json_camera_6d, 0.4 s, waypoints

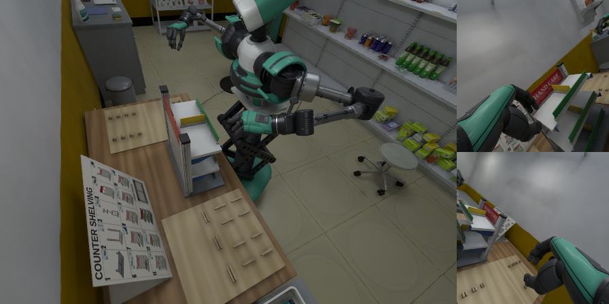R -274 -550 1102, -20 94 29, -43 19 -88, 25, tips 15 27 124, 24 66 126, 6 67 125, -10 40 66, -22 39 60. L 27 -70 710, -54 38 75, 81 47 35, 23, tips 15 -28 124, 24 -66 125, 6 -66 126, -10 -40 66, -21 -39 59. Base. Camera 1582, 9 -66 -75
{"right": {"position": [-0.274, -0.550, 1.102], "rotation": [0.882, 0.298, -0.366, -0.430, 0.186, -0.884], "gripper": 0.025, "thumb": [0.015, 0.027, 0.124], "index": [0.024, 0.066, 0.126], "middle": [0.006, 0.067, 0.125], "ring": [-0.010, 0.040, 0.066], "little": [-0.022, 0.039, 0.060]}, "left": {"position": [0.027, -0.070, 0.710], "rotation": [0.219, -0.799, 0.561, 0.814, 0.466, 0.347], "gripper": 0.023, "thumb": [0.015, -0.028, 0.124], "index": [0.024, -0.066, 0.125], "middle": [0.006, -0.066, 0.126], "ring": [-0.010, -0.040, 0.066], "little": [-0.021, -0.039, 0.059]}, "base": [0.000, 0.000, 0.000]}

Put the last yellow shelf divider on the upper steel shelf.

{"right": {"position": [-0.274, -0.550, 1.102], "rotation": [0.881, 0.299, -0.366, -0.430, 0.186, -0.883], "gripper": 0.024, "thumb": [0.015, 0.027, 0.124], "index": [0.024, 0.066, 0.125], "middle": [0.006, 0.067, 0.125], "ring": [-0.010, 0.040, 0.066], "little": [-0.021, 0.039, 0.060]}, "left": {"position": [0.038, -0.063, 0.704], "rotation": [0.158, -0.826, 0.540, 0.814, 0.419, 0.402], "gripper": 0.023, "thumb": [0.015, -0.028, 0.124], "index": [0.024, -0.067, 0.126], "middle": [0.006, -0.067, 0.126], "ring": [-0.010, -0.041, 0.066], "little": [-0.021, -0.040, 0.059]}, "base": [0.000, 0.000, 0.000]}
